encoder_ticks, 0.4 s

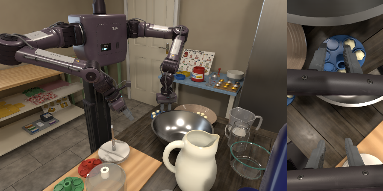R joints 89 64 -112 123 -38 -9 -100, 436 -123 154, 26 46 -85, 87 -50 0, 35. L joints 86 36 -116 101 -62 -9 -63, 429 155 57, 0 0 -100, -60 -80 0, 30. Torso joints 909. Base. Camera 1023 -602 618, -65 63 -43, 70 72 0
3059,2771,778,3442,1612,1946,916,35,3024,2462,731,3200,1338,1946,1330,30,909,0,0,2048

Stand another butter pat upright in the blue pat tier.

3058,2771,778,3442,1613,1945,915,35,3057,2467,688,3019,1373,2062,1114,30,910,0,0,2048
